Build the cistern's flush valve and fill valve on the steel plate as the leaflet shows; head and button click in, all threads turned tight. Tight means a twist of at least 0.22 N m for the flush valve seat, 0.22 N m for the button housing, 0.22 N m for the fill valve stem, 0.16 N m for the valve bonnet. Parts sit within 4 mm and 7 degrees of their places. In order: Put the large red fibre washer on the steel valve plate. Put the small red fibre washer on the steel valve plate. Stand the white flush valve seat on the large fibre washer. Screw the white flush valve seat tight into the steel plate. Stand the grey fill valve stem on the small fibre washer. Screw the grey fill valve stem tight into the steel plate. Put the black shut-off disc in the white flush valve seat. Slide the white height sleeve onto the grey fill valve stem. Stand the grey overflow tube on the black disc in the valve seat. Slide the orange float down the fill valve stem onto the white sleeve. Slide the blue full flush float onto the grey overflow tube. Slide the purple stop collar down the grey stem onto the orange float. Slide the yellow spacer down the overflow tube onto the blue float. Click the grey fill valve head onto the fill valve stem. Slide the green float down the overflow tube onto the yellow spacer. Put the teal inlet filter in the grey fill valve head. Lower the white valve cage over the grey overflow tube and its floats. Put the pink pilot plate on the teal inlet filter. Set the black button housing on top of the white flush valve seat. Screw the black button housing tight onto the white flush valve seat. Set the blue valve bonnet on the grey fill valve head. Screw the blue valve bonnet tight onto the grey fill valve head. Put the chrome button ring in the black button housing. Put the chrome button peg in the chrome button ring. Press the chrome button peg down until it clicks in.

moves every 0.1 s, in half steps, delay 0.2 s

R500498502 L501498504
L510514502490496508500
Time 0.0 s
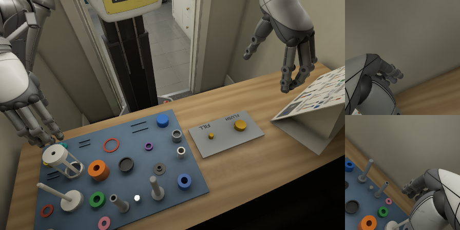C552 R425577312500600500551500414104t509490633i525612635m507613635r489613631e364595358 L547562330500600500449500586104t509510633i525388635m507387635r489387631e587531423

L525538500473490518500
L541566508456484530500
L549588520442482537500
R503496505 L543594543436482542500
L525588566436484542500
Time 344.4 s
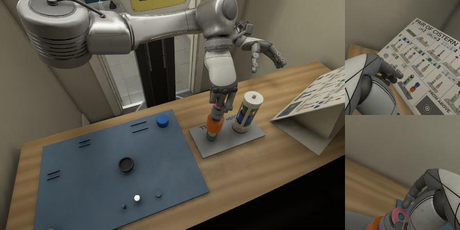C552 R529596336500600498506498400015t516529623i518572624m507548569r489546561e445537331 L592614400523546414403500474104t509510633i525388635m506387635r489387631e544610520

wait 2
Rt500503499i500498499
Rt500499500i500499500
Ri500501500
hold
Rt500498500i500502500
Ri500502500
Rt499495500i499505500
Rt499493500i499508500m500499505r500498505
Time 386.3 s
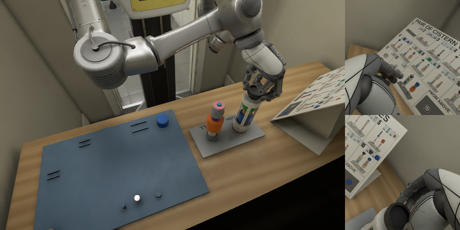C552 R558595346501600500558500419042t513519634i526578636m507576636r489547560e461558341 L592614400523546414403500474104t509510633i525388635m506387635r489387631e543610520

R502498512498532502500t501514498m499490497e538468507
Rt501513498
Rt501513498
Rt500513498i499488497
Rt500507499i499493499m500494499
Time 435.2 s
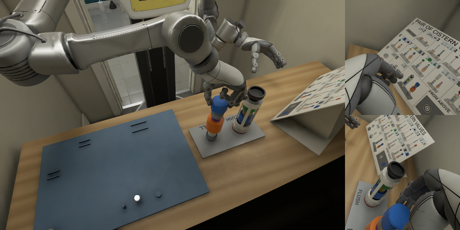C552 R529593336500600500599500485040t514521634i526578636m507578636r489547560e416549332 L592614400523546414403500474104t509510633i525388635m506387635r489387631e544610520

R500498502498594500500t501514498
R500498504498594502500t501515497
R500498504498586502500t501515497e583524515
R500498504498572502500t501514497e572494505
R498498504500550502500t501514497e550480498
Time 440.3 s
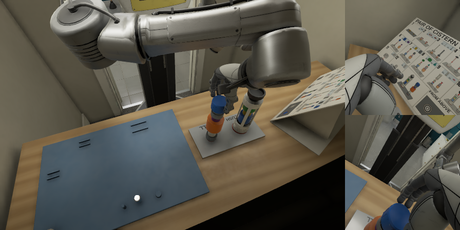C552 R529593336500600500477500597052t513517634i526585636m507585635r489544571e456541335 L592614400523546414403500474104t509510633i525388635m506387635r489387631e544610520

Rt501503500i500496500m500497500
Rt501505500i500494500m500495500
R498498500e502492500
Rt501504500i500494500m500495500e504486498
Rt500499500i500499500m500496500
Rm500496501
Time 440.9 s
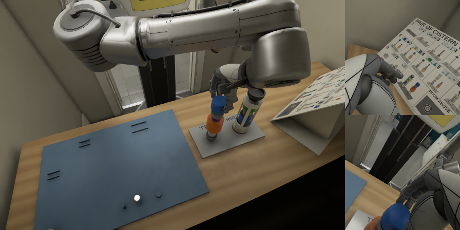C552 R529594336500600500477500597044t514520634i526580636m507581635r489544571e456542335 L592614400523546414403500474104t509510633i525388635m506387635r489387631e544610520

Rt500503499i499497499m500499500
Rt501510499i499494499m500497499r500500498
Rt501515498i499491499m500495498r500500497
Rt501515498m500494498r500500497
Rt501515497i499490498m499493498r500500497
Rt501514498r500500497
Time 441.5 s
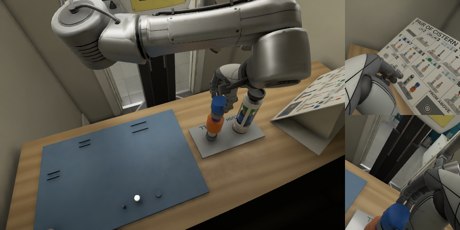C552 R530593336500600500477500597040t514522634i526578636m507578635r489544569e457541335 L592614400523546414403500474104t509510633i525388635m506387635r489387631e544610520

R496498502500512500500t501514497r500500497e490492496
R498498502500538500500t501514497i499490498m500493498r500500497
R496498502500566498500t501515497r500501497
R496498502500592498500t500515497m500494498r500501497
R496500502500608498500t500515497r500501497
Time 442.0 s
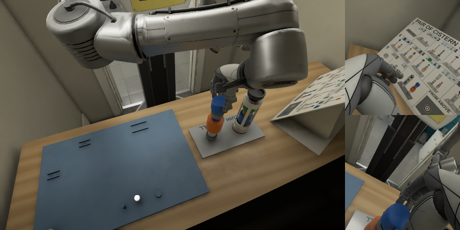C552 R530594336499600500494500600040t514521634i526578636m507577635r489544564e450541333 L592614400523546414403500474104t509510633i525388635m506387635r489387631e544610520

R496500502500614498500t500515497
R496498502500612498500t500515497r500501499
R496498502500608498500t500515497r499502499
R496500502500602496500t500515497e424516505
R498498504500596496500t500515497
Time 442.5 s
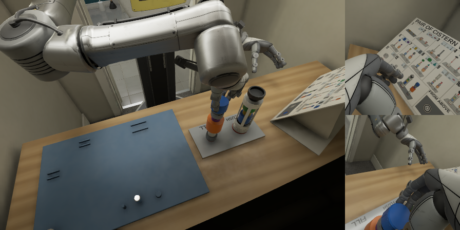C552 R529594336499600499577501564040t514521634i526578636m507577635r489546561e425544330 L592614400523546414403500474104t509510633i525388635m506387635r489387631e544610520

R498500504500594498500t500515497e465542513
R498500504500598498500t500515497
R498500504498604498500t500515497m500495499
R500500506498610500500t500515497
R500500504498612500500t500515497
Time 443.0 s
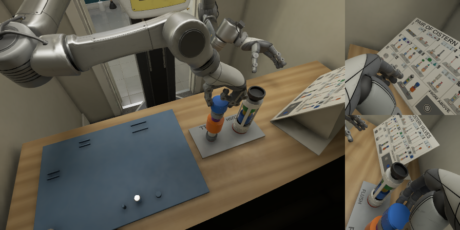C552 R529594336500600501598501482040t514521634i526578636m507577635r488547560e417554333 L592614400523546414403500474104t509510633i525388635m506387635r489387631e544610520

R500500504498614502500t500515497e586534511
R500498504498608502500t500515497
R500498504498590502500t500515497e588506509
R500498504498564502500t500515497e562484500
R500498504498532504500t500515497
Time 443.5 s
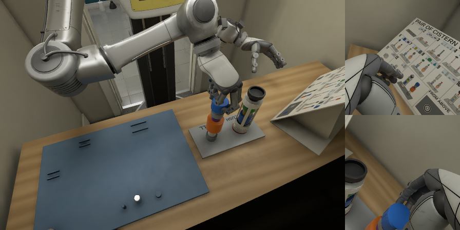C552 R529594336501600501542500409040t514521634i526578636m507577635r488547560e435563337 L592614400523546414403500474104t509510633i525388635m506387635r489387631e544610520

Rt500515497
R498498504t500515497
Rt499515497
R498498504500500500500t500508499i499495499m500497500
Rt500501500i500499500m500499500e498490496
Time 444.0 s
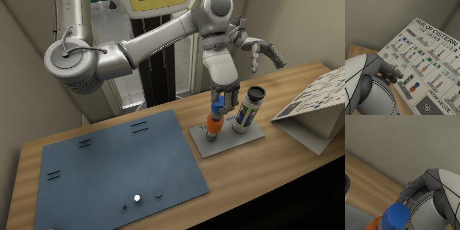C552 R529594336500600500522500402040t514522634i526578636m507577635r488547560e440561336 L592614400523546414403500474104t509510633i525388635m506387635r489387631e544610520

Rt500499500i500501500m500501500e500484494
hold
Rt500499500m500501500
R498500502t500499500i500501500
Rt499496500i500504500m500504500
Ri499506500m500506500r500498505
Rt500498500i499504500r501497507
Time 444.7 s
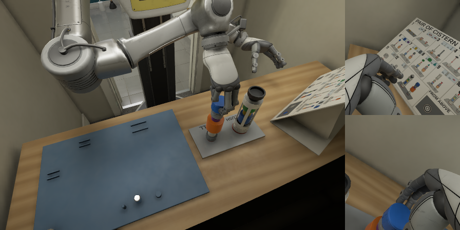C552 R529594336500600500522500402044t513520634i526580636m507579635r488547560e440559336 L592614400523546414403500474104t509510633i525388635m506387635r489387631e544610520

Rm500502500r501497507
R498498502500488500500r500499506e488480492
R498498502500466500500i500499500
R498496502500440500500r500500503e439466482
R496498502502416500500e420478487
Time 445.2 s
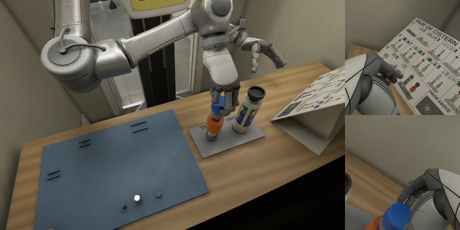C552 R530594336499600500528500404052t513517634i526585636m507585635r489544569e437556334 L592614400523546414403500474104t509510633i525388635m506387635r489387631e544610520

R496496500502400498500
R496498500502396498500
R496496500500396496500
R498496502502398496500
R498496500502404496500
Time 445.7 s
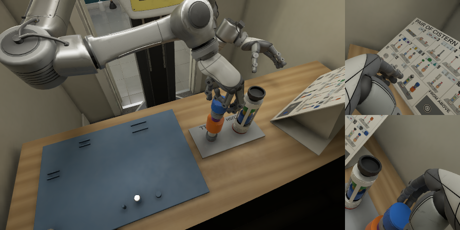C552 R529594336498600500587502451052t513517634i526584636m507585635r489543571e419548331 L592614400523546414403500474104t509510633i525388635m506387635r489387631e544610520

R500496500502414498500
R500496500502420498500
R500496500502424498500
R500496500502420498500
R500496502502414500500
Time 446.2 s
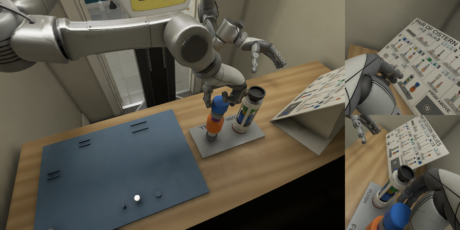C552 R529594336499600499596501528052t513517634i526584636m507585635r489543571e420534329 L592614400523546414403500474104t509510633i525388635m506387635r489387631e544610520

R500494502502404500500
R500496502502398500500
R500496504500396500500
R500496504500396502500e611498516
R500496504500402502500e605482520
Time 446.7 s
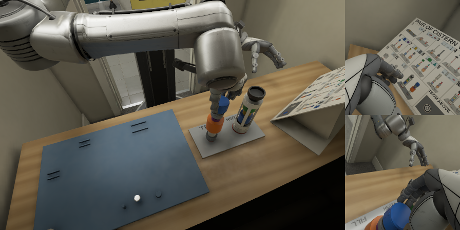C552 R529594336501600500546500589052t513517634i526584636m507585635r489543571e438537330 L592614400523546414403500474104t509510633i525388635m506387635r489387631e544610520

R500498504500418502500
R500498502500442502500
R498498502500470502500
hold
hold
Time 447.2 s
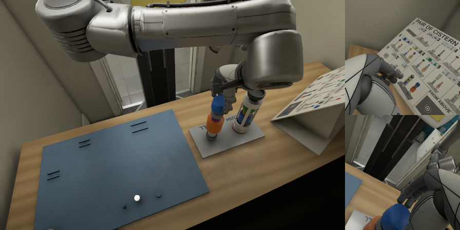C552 R530594336501600501479499598052t513517634i526584636m507585635r489543571e456535334 L592614400523546414403500474104t509510633i525388635m506387635r489387631e544609520

hold
hold
hold
Re500512502
Re502532504
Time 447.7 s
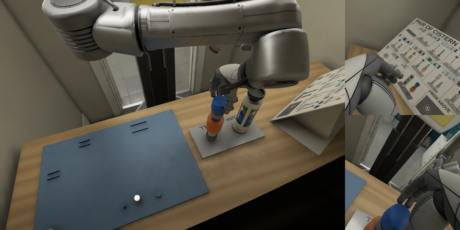C552 R530594336500600501477499597052t513517634i526584636m507585635r489543571e456535334 L592614400523546414403500474104t509510633i525388635m506387635r489387631e544609520

Re502548508
Re504542508
hold
hold
hold
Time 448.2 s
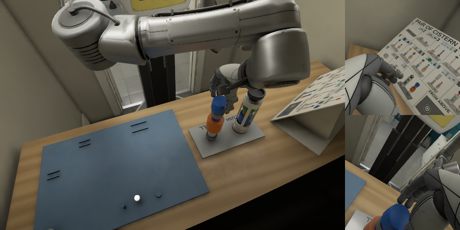C552 R530594336500600501477499597052t513517634i526584636m507585635r489543571e456542335 L592614400523546414403500474104t509510633i525388635m506387635r489387631e544610520

Rt500503500i500496500m500497500
Rt501505500i500494500m500495500
Ri500494500m500495500e502488498
Rt500499500i500493500m500495500
Rt500499500i500493500m500495500
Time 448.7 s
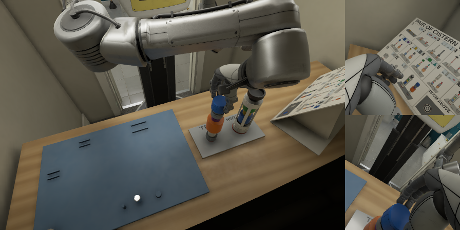C552 R530594336500600501477499597044t513519634i526579636m507580635r489543571e456542335 L592614400523546414403500474104t509510633i525388635m506387635r489387631e544610520

Ri500499499m500495500
Ri500500499m500495500
Rt500504500i500495499m500499500
Rt501510499i499491499m500497499r500500498
Rt501515497i499489498m500494497r500500497
Rt501515497i499489498m500493497r500500497
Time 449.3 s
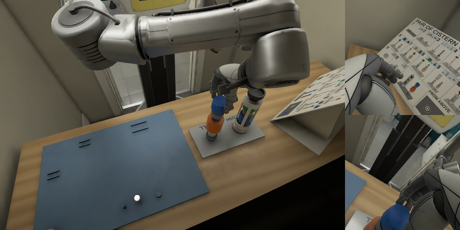C552 R530594337500600501477499597042t513518634i526576636m507576636r489543571e456541335 L592614400523546414403500474104t509510633i525388635m506387635r489387631e544610520

Rt501515498r500500497
R496498500498510500500t501514498r500500497e494492496
R496498500498534500500t501514498r500500497
R496498500500562500500t501515497r500501497
R496500500500590498500t501515497r500501497
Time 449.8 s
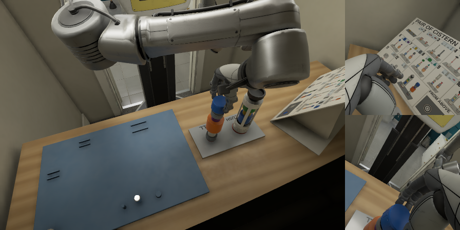C552 R530594337500600500480500598040t513519634i527576636m507576635r489544567e456541334 L592614400523546414403500474104t509510633i525388635m506387635r489387631e544610520

R496500500500608498500t501515498i498490498r500501497
R496498500500616498500t501515498r500501497
R496500500500614498500t501515498
R496500502500608498500t501515497r500501499
R496500504500602496500t501514497r500501499
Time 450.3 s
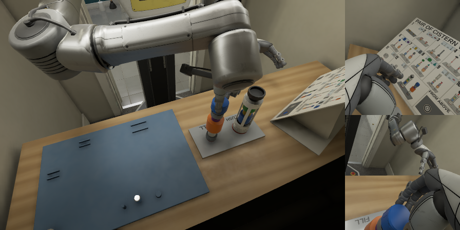C552 R530594336499600500562501578040t513520634i526576636m507576635r489545561e430545330 L592614400523546414403500474104t509510633i525388635m506387635r489387631e544610520

R496500504500596496500t501514497e442522508
R496498504500594498500t501515498
R496500504498598498500t501515498e483554515
R498500504498604500500t501515498
R498500506498610500500t501514498
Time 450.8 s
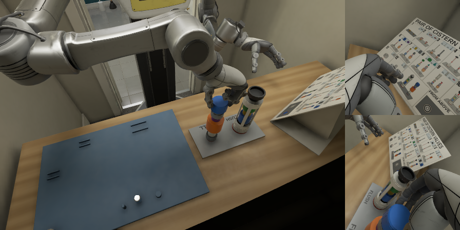C552 R529594336499600500600501502040t513520634i526576636m507576635r489546560e417551332 L592614400523546414403500474104t509510633i525388635m506387635r489387631e544610520

R498500506498614500500t501514497
R498500506498614500500t501515498m500494499e581540515
R498500506498608500500t501514498
R500500506498592502500t501514498e588510511
R500500506500568504500t501514497e568486501
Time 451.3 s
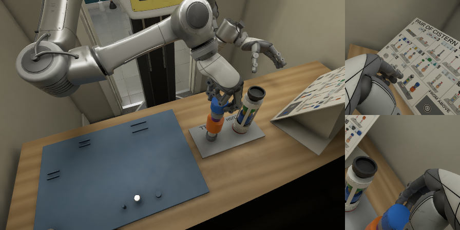C552 R529594336501600500558500419040t513520634i526576636m507576635r489546560e431564337 L592614400523546414403500474104t509510633i525388635m506387635r489387631e544610520

R500498506500534504500t501514497
R498498506500512502500t501514497
Rt501514497
Rt501514497
Rt500509499i499493499m500496499e502492498
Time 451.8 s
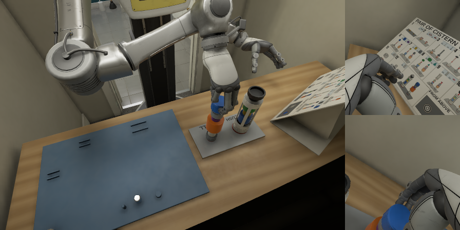C552 R529594336500600499522499402040t513520634i526576636m507576635r489546560e440562337 L592614400523546414403500474104t509510633i525388635m506387635r489387631e544610520

Rt500501500i500499500m500499500e500484494
R498500506t500499500i500501500m500501500
hold
Rt500499500
Rt500498500i500500499m500501500
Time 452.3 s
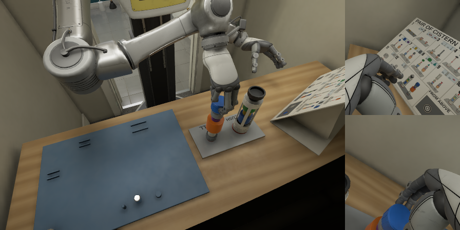C552 R529594336500600499522499402043t513519634i527578636m507578635r489546560e440560336 L592614400523546414403500474104t509510633i525388635m506387635r489387631e544610520

Rt499496500i500503500m500503500
Rt499496500i499508499m500507500r500498504
Rt500498500i499508499m500507500r500499506
Rt500501500i499504499m500503500r500499507
R498498500500490500500i500499500r500499506e490476490
R498498502500468500500t500502500r500499505e467464483
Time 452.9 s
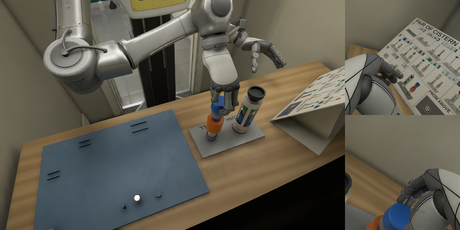C552 R529594336500600500522500402055t513515634i526586635m507586635r489545565e440560336 L592614400523546414403500474104t509510633i525388635m506387635r489387631e544610520

R498496502500442500500
R496498502502418500500e422484489
R496498502502402500500
R496498500500396498500
R496496500500396496500
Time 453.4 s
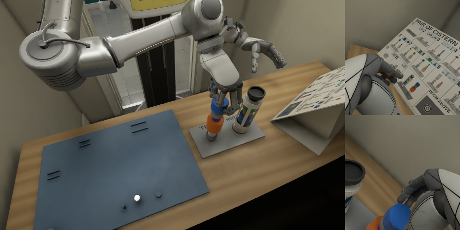C552 R530594337499600500563501422052t513517634i526584635m507585635r489544571e426553333 L592614400523546414403500474104t509510633i525388635m506387635r489387631e544610520

R498496500502398496500
R498496502504404498500
R498496500502412498500
R500496500502420498500
R500496500502422498500
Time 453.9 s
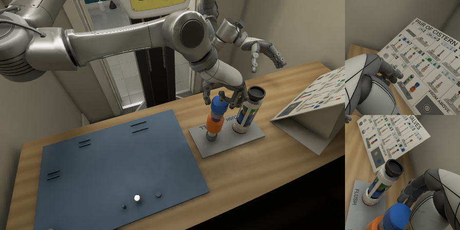C552 R529594337499600499600501491051t513517634i526584635m507585635r489544571e417542330 L592614400523546414403500474104t509510633i525388635m506387635r489387631e544610520

R500496500502420500500
R500496502502414500500
R500496504502406500500
R500496504502400500500
R500496504502396500500
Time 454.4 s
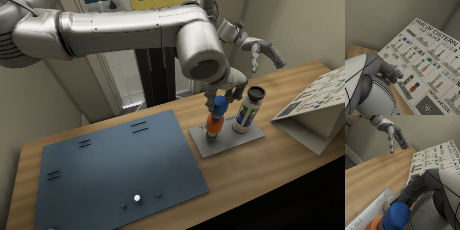C552 R529594336500600499581501559051t513517634i526584635m507585635r489544571e425534329 L592614400523546414403500474104t509510633i525388635m506387635r489387631e544610520

R500496504502394502500
R500498504500400502500e611480518
R500498504500416502500
R500496504500440502500
R498498504500468502500
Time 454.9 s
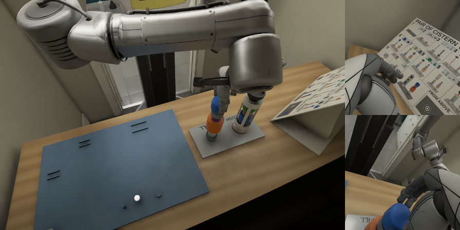C552 R529594336501600500497500600051t513517634i526584635m507585635r489544571e452535332 L592614400523546414403500474104t509510633i525388635m506387635r489387631e544610520

hold
R496498500
hold
hold
hold
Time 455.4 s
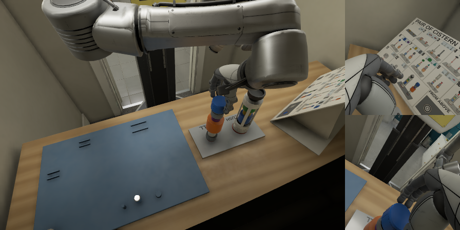C552 R529594336500600501477500597051t513517634i526584635m507585635r489544571e456535334 L592614400523546414403500474104t509510633i525388635m506387635r489387631e544610520

Re504512502
Re500536506
Re502550508
Re504544508
hold
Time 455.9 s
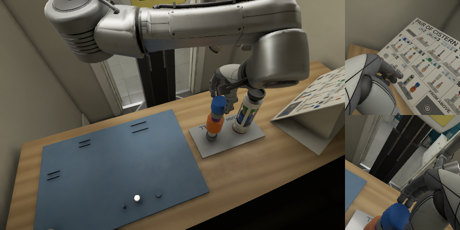C552 R530594336500600500477500597051t513517634i526584635m507585635r489544571e456537334 L592614400523546414403500474104t509510633i525388635m506387635r489387631e544609520

hold
hold
Rt500502500i500498500m500497500
Rt501505500i500495500m500495500
Rm500495500e500494500
Rt501504500i500495500m500495500
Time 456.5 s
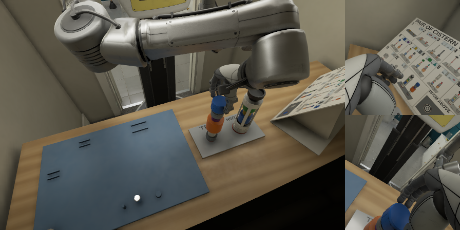C552 R530594337500600500477500597049t513518634i526583635m507583635r489544571e456543335 L592614400523546414403500474104t509510633i525388635m506387635r489387631e544610520

Rt500499500i500495500m500495500
Ri499500500m500498500
Rt500506499i499498499
Rt501513498i499497499m500497498r500500497
Rt501516497i500493499m500494498
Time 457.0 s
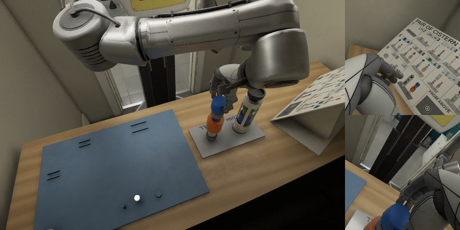C552 R529594337500600500477500597043t513519634i525579635m507578636r489544571e456542335 L592614400523546414403500474104t509510633i525388635m506387635r489387631e544610520

Rt501515498r500500497
Rt501514498i499492499r500500497
Rt501514498r500500497e502488498
R496498502500508500500t501515497m499494498r500500497
R496498502500532500500t501515497r500501497
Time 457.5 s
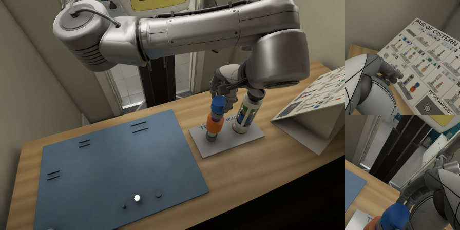C552 R530594336500600500477500597040t514521634i526578635m507578635r489544566e456542335 L592614400523546414403500474104t509510633i525388635m506387635r489387631e544610520

R496498502500560500500t501515497r500501497e446508486
R496498502500588500500t501515497r500501497
R496498502500604498500t501515497r500501498e394530486
R496498502500614498500t501515498r500501498
R496500502500614498500t501515498r500501499
